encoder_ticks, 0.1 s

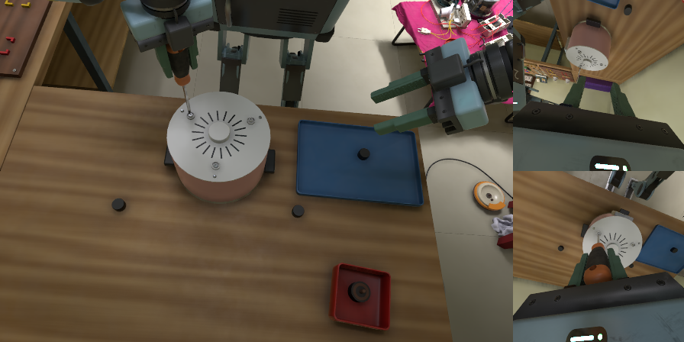R joints 120 42 -75 128 -72 102 -123, 349 -152 290, 0 0 -100, -53 85 0, 33. L joints 112 63 -73 117 123 -68 -37, 425 166 323, 1 -71 -71, 100 1 0, 46. Torso joints 443. Base. Camera 718 -31 730, -40 4 -92, -7 100 7
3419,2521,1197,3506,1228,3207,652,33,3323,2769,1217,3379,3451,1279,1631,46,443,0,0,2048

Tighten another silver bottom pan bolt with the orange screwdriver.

3428,2525,1172,3510,1222,3189,577,0,3324,2769,1217,3378,3451,1279,1632,46,443,0,0,2048
